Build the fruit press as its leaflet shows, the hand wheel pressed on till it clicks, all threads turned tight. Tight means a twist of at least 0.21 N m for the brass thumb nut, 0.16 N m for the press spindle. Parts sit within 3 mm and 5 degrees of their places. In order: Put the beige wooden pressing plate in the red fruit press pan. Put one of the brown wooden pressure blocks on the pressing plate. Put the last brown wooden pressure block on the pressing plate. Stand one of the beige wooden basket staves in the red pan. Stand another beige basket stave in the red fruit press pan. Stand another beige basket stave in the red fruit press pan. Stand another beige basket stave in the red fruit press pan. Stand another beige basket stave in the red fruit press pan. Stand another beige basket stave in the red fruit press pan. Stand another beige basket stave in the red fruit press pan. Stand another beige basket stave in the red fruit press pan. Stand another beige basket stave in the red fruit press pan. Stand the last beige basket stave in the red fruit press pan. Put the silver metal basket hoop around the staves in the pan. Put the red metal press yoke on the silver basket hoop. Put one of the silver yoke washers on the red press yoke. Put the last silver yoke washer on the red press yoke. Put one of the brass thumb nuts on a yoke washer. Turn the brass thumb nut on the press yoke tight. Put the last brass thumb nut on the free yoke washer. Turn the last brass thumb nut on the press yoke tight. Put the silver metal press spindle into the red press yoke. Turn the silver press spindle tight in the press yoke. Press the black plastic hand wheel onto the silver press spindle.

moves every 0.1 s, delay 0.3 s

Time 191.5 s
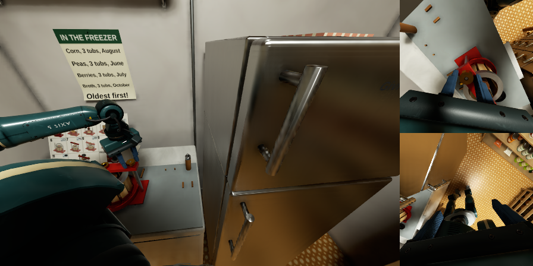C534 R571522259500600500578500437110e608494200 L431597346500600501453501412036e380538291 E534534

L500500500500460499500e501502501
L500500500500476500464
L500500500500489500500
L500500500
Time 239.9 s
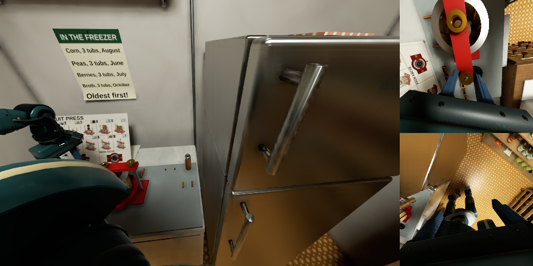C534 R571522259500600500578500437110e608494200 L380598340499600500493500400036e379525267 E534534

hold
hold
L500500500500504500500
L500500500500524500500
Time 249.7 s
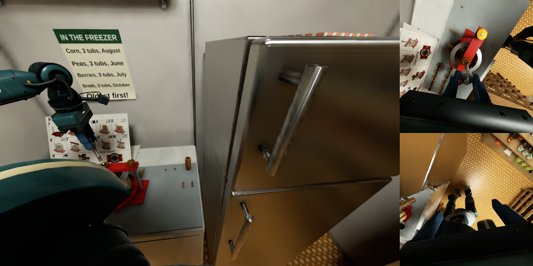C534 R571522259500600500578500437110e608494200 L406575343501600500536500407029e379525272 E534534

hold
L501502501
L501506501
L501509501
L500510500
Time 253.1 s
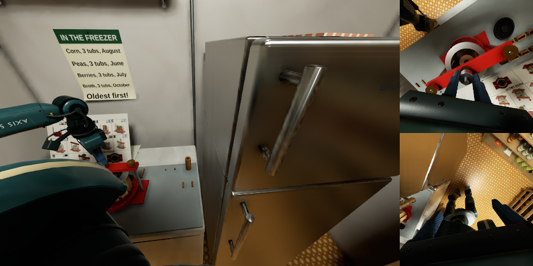C534 R571522259500600500578500437110e608494200 L406593343500600500433500574029e378533274 E534534

L500501501500558500500
L500501501500558500500e499505499
L500501500500558500500
L500501500500558500500
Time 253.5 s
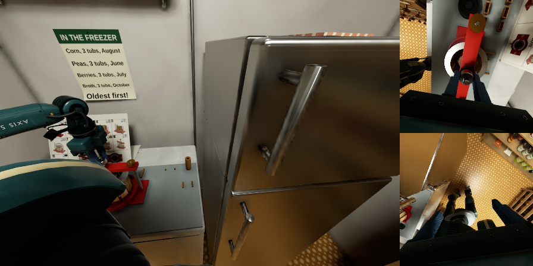C534 R571522259500600500578500437110e608494200 L406593343500600500514500599029e377534274 E534534

L500501500500557500500e500504501
L500501501500557500500
L500501501500558500500
L500501500500554501500e500503501
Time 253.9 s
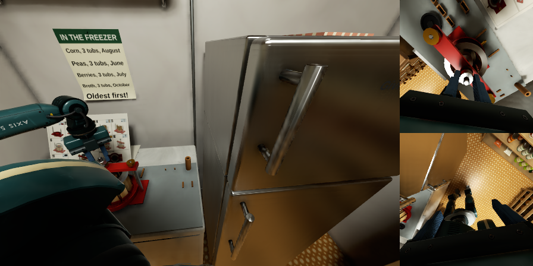C534 R571522259500600500578500437110e608494200 L406594343500600500585500552029e377536274 E534534

L500501500500534501500
hold
hold
hold
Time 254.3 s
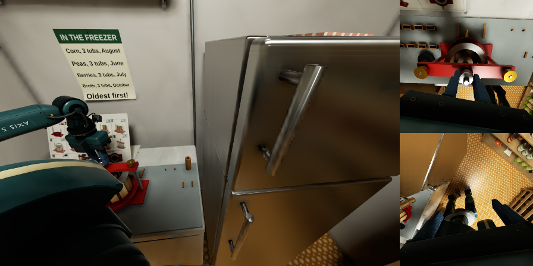C534 R571522259500600500578500437110e608494200 L406594343500600500599500486029e377536274 E534534

L500501500500500500510
L500501500500500500507
hold
hold
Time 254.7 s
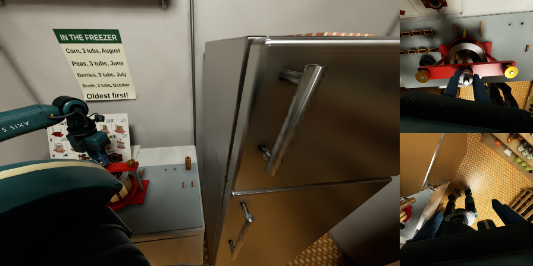C534 R571522259500600500578500437110e608494200 L406594343500600500598500481030e377537274 E534534

L500500500500487501500
L500500500500464501500
L500500501500448500500e500498500
L500499500501444499500
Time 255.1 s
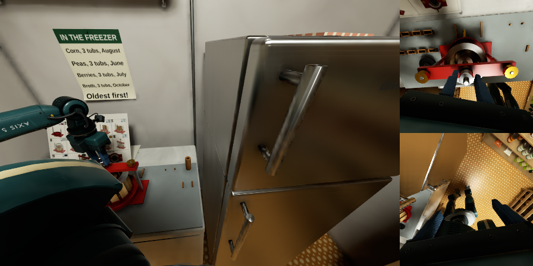C534 R571522259500600500578500437110e608494200 L406594343500600500599500489036e377536274 E534534

L500499500501443500500e500498499
L500500500500443500500
L500501500500443499500e501498502
L500500500500443500500
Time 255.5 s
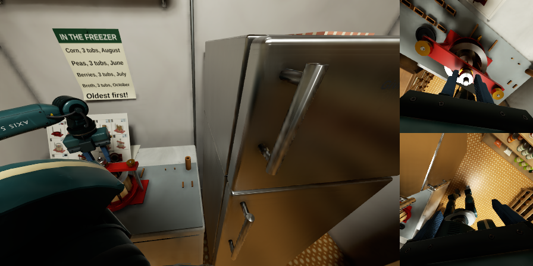C534 R571522259500600500578500437110e608494200 L406594343499600501576500565036e377535274 E534534

L500499500500443500500e500499500
L500500500501444500500
L500500500501443500500
L500500500500443500500e500496499
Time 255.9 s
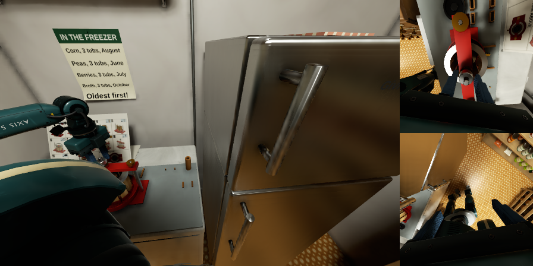C534 R571522259500600500578500437110e608494200 L406594343499600500500500600036e377534274 E534534

L500500500500443499500
L500500500500443500500e500499500
L500500500500442500500
L501500500501443500500
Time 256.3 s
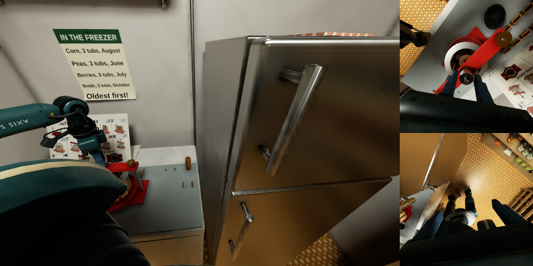C534 R571522259500600500578500437110e608494200 L406594343500600500424500565036e378532274 E534534

L500500500500443500500e500497499
L500500500500443500500
L500500500500443500500
L500500500500443500500e500498499
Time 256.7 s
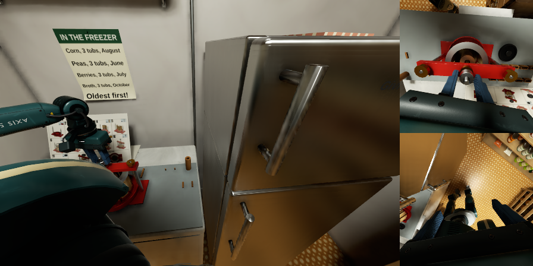C534 R571522259500600500578500437110e608494200 L406594343499600500401500484036e378531274 E534534

L500500500500443500500
L500500500501443500500
L500500500501443500500e501495499
L500500500500443500500
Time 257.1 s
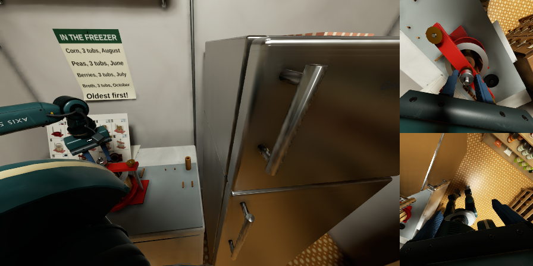C534 R571522259500600500578500437110e608494200 L406594343500600500439500421036e378529274 E534534

L500500500500442500500e501496501
L500500500500443500500
L500500500500453499500
L500500500500468499500e500498499
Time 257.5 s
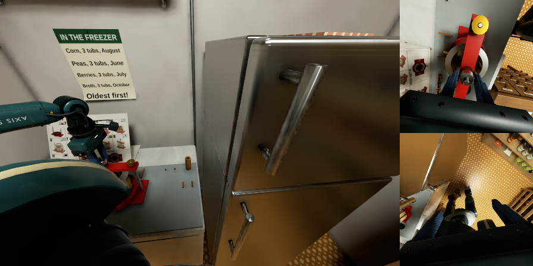C534 R571522259500600500578500437110e608494200 L406594343499600500522501402036e379527274 E534534

L500500500500483500464
L500500500500494500500
hold
hold
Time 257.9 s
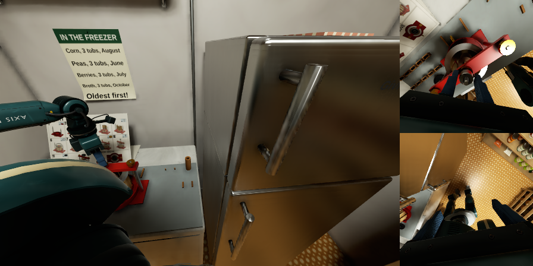C534 R571522259500600500578500437110e608494200 L406594343500600500575500434032e379526274 E534534

L500500500500514500500
L500500500500537500500
L500500500500553500500e498507499
L500500500500558500500
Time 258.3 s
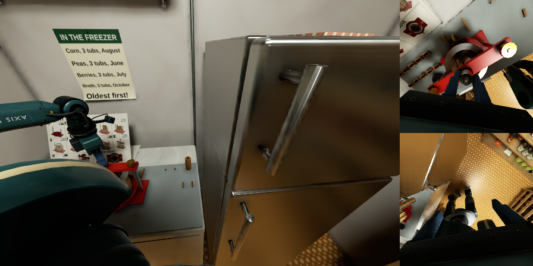C534 R571522259500600500578500437110e608494200 L406594343500600500570500429029e379525274 E534534

L500500500500558500500
L500500500500558500500e499506500
L500500500500558501500
L500500501500558501500e499506501
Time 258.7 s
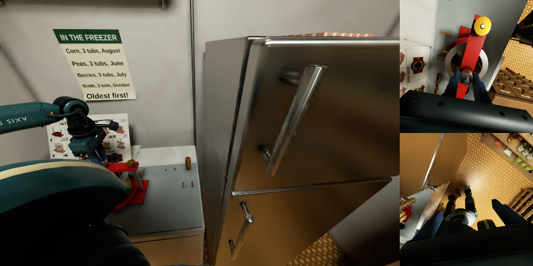C534 R571522259500600500578500437110e608494200 L406594343500600500493500400029e379528274 E534534

L500500501500558500500
L500500501500559500500
L500500501500559501500e499505500
L500500501500559501500
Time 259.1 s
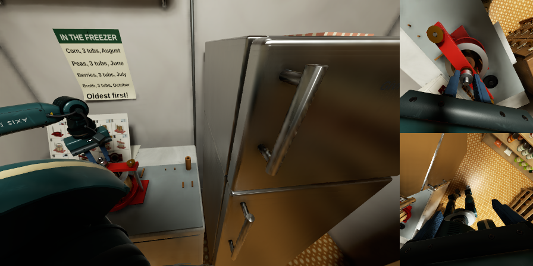C534 R571522259500600500578500437110e608494200 L406594343500600500419500442029e378530274 E534534

L500500501500559501500
L500500501500558501500e499504500
L500500501500559501500
L500500501500559501500e499505500
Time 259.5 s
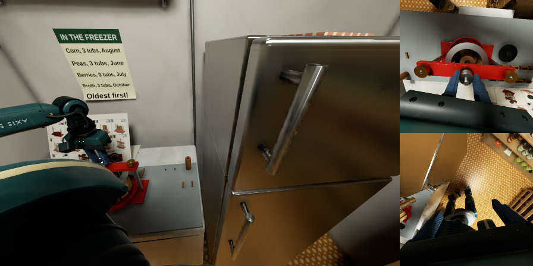C534 R571522259500600500578500437110e608494200 L406594343500600500404500526029e378531274 E534534

L501499501500559501500
L501499501500559501500
L501499501500558500500e499505500
L501499501500558500500
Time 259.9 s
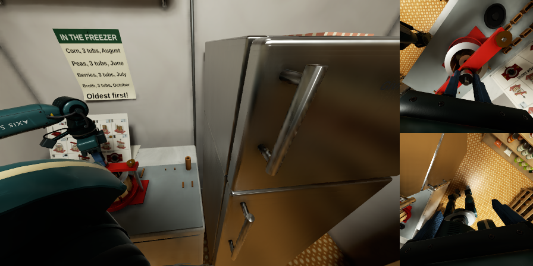C534 R571522259500600500578500437110e608494200 L406594343500600500460500592029e378533274 E534534

L501499501500559500500
L501499500500559500500e500504501
L501499500500559500500
L501499500500558500500
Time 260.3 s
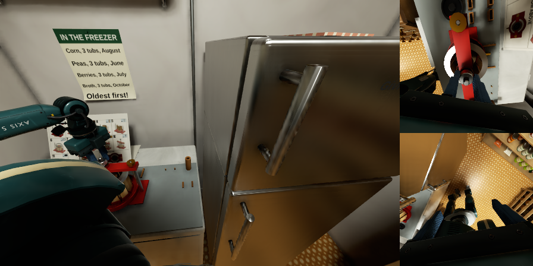C534 R571522259500600500578500437110e608494200 L406594343500600500536500593029e377535274 E534534

L501499500500558500500e500502501
L500499500500559500500
L500499500500546500500
L500499500500521500500
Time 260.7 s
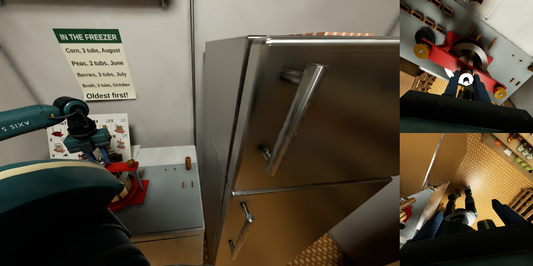C534 R571522259500600500578500437110e608494200 L406594343500600500598500520029e377536274 E534534

L500499500500505500500
hold
hold
hold
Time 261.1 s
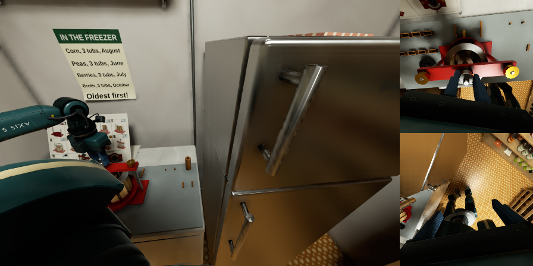C534 R571522259500600500578500437110e608494200 L406595343500600500598500479029e377536274 E534534

hold
L500498500
hold
hold
L500498500500500500510
L500498500500500500507
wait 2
L500501500500487500500e500504501
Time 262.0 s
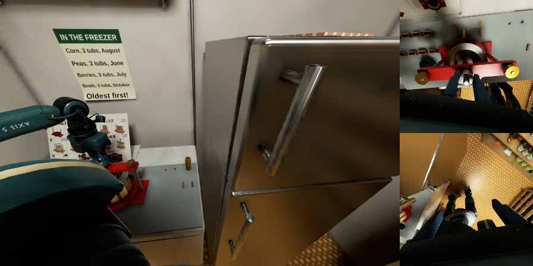C534 R571522259500600500578500437110e608494200 L406594343500600500598500479034e377536274 E534534

L500501500500464500500
L500500500500449500500
L500500499500444500500e500498499
L500500500500443500500
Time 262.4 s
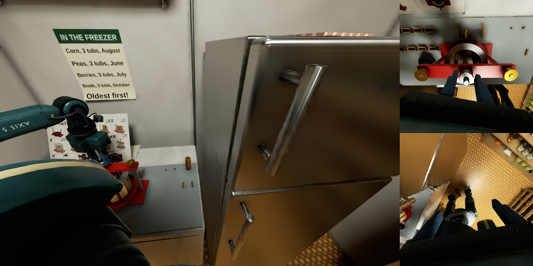C534 R571522259500600500578500437110e608494200 L406594343500600500600500504036e377536274 E534534

L500500500500443500500
L500500500500443500500e500498500
L500500500501443500500
L500500500501443500500e500499499
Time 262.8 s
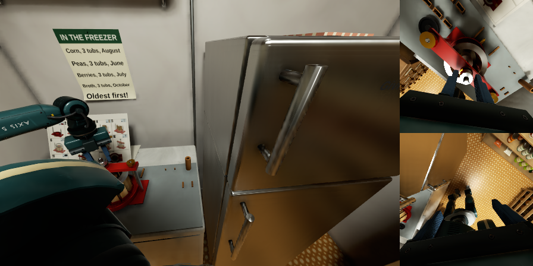C534 R571522259500600500578500437110e608494200 L406594343499600500562500578036e377534274 E534534

L500500500500443499500
L500500500500443499500
L500500500500443500500e500497499
L500500500500443500500
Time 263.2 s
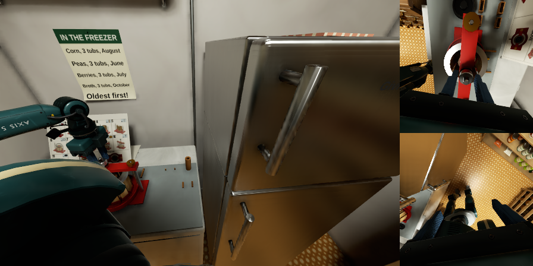C534 R571522259500600500578500437110e608494200 L406594343500600500480500598036e377534274 E534534

L500500500500443500500e500498499
L500500500500443500500
L500500500500444500500
L500500500500443500500e500497499
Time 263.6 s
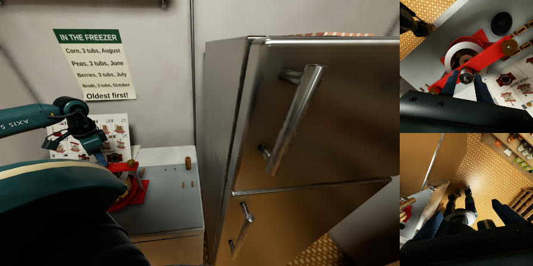C534 R571522259500600500578500437110e608494200 L406594343500600500412500548036e378532274 E534534

L500500500500443500500
L500500500500443500500e500497499
L500500500500443500500
L500500500500443500500e501497501
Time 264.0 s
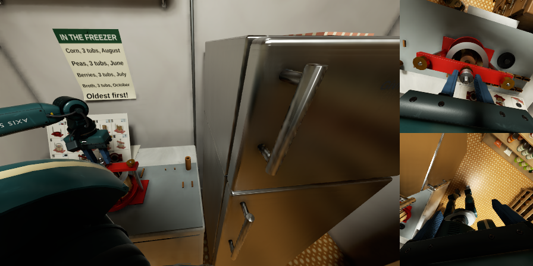C534 R571522259500600500578500437110e608494200 L406594343500600500403500476036e378531274 E534534

L500500500500443500500
L500500500500443500500e501496501
L500500500500443500500
L500500500500443500500e501495500
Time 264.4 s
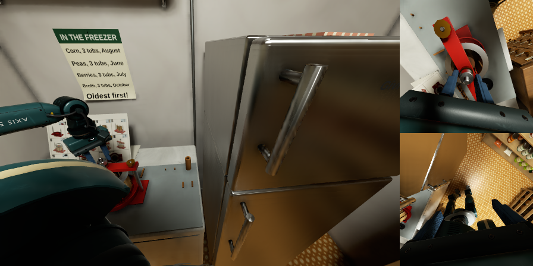C534 R571522259500600500578500437110e608494200 L406594343500600500456500410036e378529274 E534534

L500500499500443500500
L500500500500452500500e501497501
L500500500500468500500
L500500500500483500464
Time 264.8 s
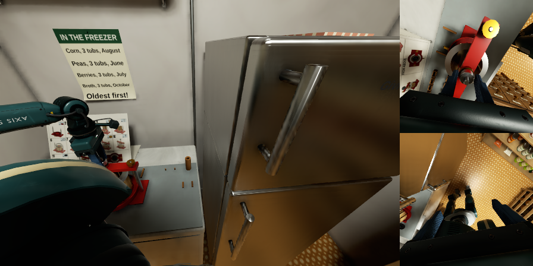C534 R571522259500600500578500437110e608494200 L406594343500600500549500413036e379526274 E534534

hold
L500500500500499500500
L500500500
hold
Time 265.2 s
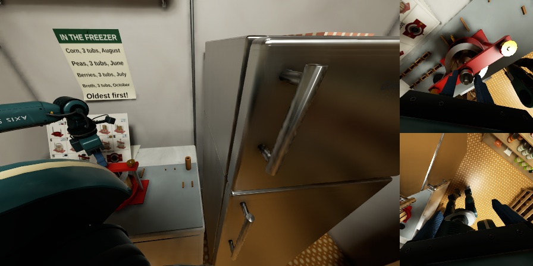C534 R571522259500600500578500437110e608494200 L406594343500600500574500433029e379526274 E534534

hold
L500500500500513500500
L500500500500537500500e499505500
L500500500500553500500
L500500500500558500500e499506500
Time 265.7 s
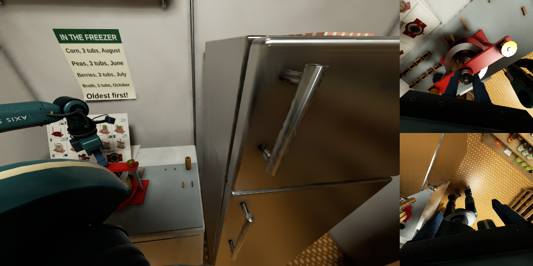C534 R571522259500600500578500437110e608494200 L406594343500600500569500427029e379526274 E534534

L500500500500558500500
L500500500500558500500e499505500
L500500500500558500500
L500500500500559500500e499506500
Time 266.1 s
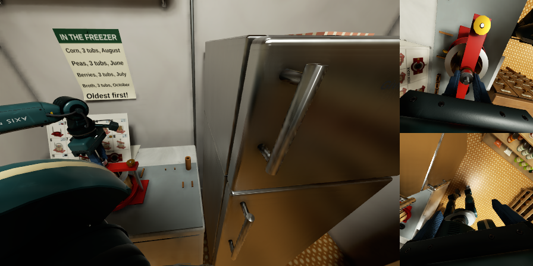C534 R571522259500600500578500437110e608494200 L406594343500600500492500400029e379528274 E534534

L500500500500558500500
L500500501500559501500
L500500501500558501500e499505501
L500500501500558500500
